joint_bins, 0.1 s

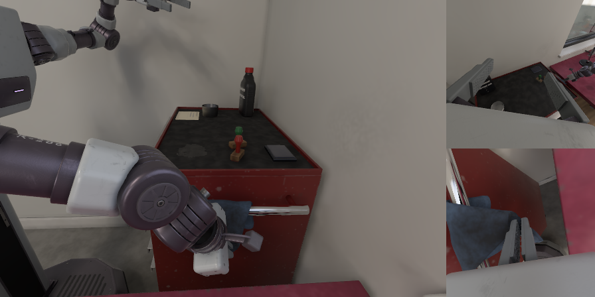R joints 81 39 -109 68 -33 11 -51, 676 -234 833, 37 39 -84, 0 -91 -42, 6. L joints 114 77 -55 114 -69 7 -81, 525 326 1385, 86 -42 -29, -49 -83 -26, 104. Torso joints 736. Camera 621 -544 1227, 9 91 -41, 100 -8 4

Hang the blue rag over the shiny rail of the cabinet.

125 125 128 126 130 126 128 0 128 128 128 128 128 128 128 255 128
